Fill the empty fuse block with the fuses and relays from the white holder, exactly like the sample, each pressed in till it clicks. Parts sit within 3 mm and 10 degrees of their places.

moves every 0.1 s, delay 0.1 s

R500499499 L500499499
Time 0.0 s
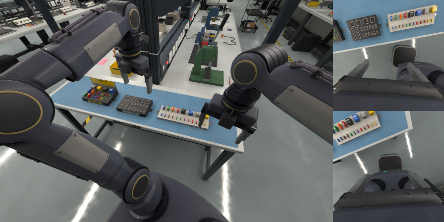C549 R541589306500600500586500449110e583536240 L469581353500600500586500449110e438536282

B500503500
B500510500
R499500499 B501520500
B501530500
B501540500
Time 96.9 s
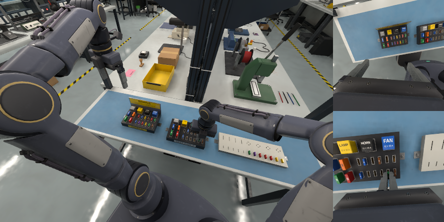C549 R541650332500600499597500474004e585556278 L444581360500600500586500449110e440535283

hold
hold
R501503498
R501508499
R501513499
R500515499
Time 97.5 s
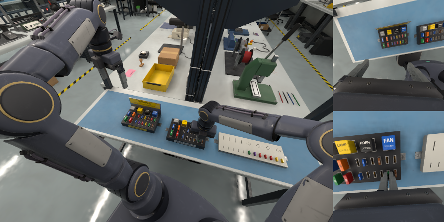C549 R541652332500600500597500474004e585557279 L444581360500600500586500449110e440535283

R500514498
hold
hold
R500505498
R500500498500499500510
R500499498500499500508
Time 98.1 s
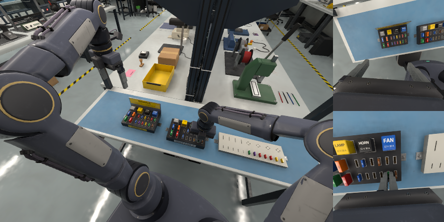C549 R541653332500600500597500475004e585557279 L444581360500600500586500449110e440535283

hold
hold
hold
R500499499
R501497499
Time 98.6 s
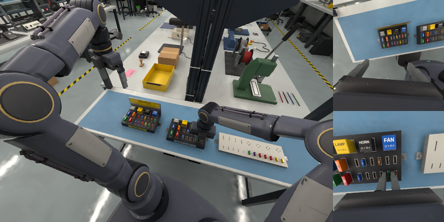C549 R541653332500600500597500475012e585557279 L444580360500600500586500449110e440535283

R502488499
R506478498
R521473494
R539474489
R552482486
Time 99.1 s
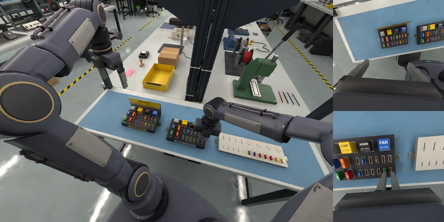C549 R547645331500600500597500475012e587554274 L444581360500600500586500449110e440535283

R555491485e526496469
R558497485
R559499485
R558500485
R558501485
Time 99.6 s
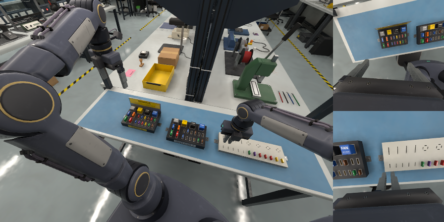C549 R575641325500600500597500475012e599550258 L443580360500600500586500449110e440535283

R557505485
R554511486
R544522488
R531531491e517514501
R517532495
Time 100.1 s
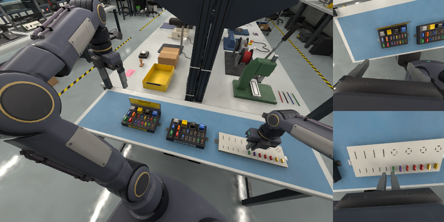C549 R603650318500600500597500475012e608554250 L444580360500600500586500449110e440535283

R506525498
R500514499
hold
hold
hold
R500500499500500500488
